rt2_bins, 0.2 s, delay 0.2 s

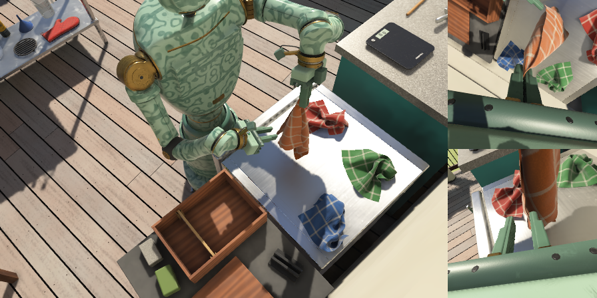R 462 -1 162, 21 86 -46, 97 -24 0, 24. L 533 57 356, 25 -29 -93, -19 92 -34, 2. Base. Camera 901 -427 1177, -43 23 -87, 63 77 -10

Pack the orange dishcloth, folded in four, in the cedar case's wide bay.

0 129 134 125 128 128 128 200 128 128 128 128 128 128 254 128 128 128
